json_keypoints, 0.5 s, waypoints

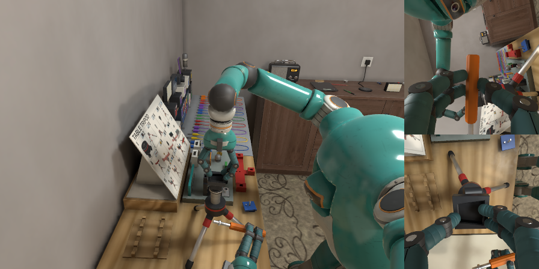R 451 4 274, 1 -1 -100, -100 -1 -1, 28, tips 0 -24 146, 12 17 145, -12 26 147. L 362 161 208, -25 -96 10, 28 -17 -94, 11, tips 0 15 145, 12 -13 146, -12 -13 146. Base. Camera 453 655 747, 6 -88 -47, -100 -8 1
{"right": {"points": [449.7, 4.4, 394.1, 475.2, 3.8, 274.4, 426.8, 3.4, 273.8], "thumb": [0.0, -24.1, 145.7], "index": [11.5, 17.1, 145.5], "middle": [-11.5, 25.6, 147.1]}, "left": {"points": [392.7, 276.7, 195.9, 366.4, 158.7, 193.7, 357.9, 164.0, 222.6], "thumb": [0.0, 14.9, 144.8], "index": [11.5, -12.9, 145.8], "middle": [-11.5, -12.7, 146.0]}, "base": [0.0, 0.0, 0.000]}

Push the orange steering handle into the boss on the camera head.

{"right": {"points": [449.7, 3.3, 395.0, 475.9, 3.6, 275.2, 425.3, 3.3, 274.8], "thumb": [0.0, -28.3, 145.3], "index": [11.5, 27.3, 147.3], "middle": [-11.5, 29.6, 146.8]}, "left": {"points": [392.6, 276.8, 196.6, 364.9, 159.6, 199.4, 359.3, 163.1, 218.3], "thumb": [0.0, -17.9, 125.0], "index": [11.5, 12.5, 133.3], "middle": [-11.5, 14.5, 131.9]}, "base": [0.0, -0.1, 0.000]}
